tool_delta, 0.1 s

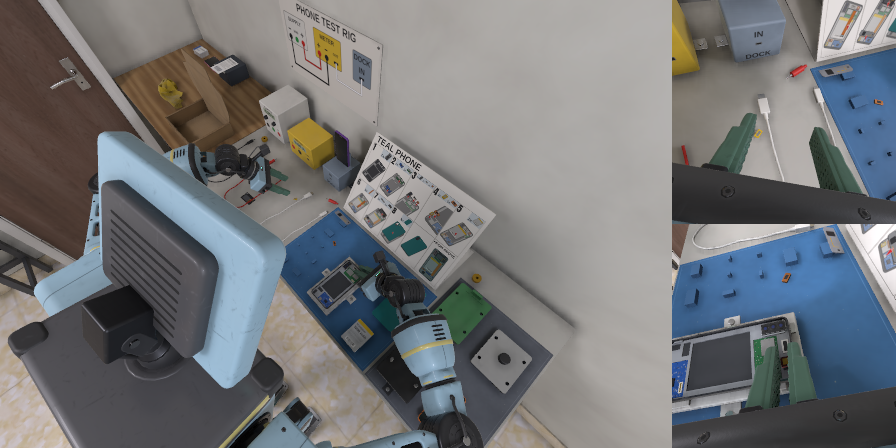R 27 900 394, -50 64 58, 75 0 66, 9. L -217 827 680, 67 74 12, 18 -1 -98, 54. Base. Camera 945, -5 85 53, 100 5 0

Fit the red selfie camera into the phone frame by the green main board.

R498500502500500500499 L500500500 B500500500
